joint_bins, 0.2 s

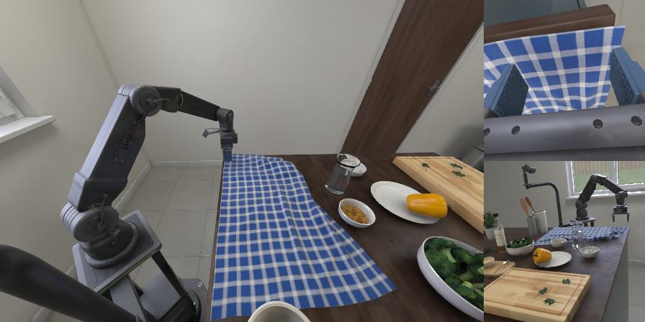R joints -12 39 80 0 61 56, 514 61 61, 0 0 -100, 69 72 0, 94. Camera 83 -440 492, 59 55 -59, 69 -73 0

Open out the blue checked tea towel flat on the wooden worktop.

135 140 105 128 139 173 145
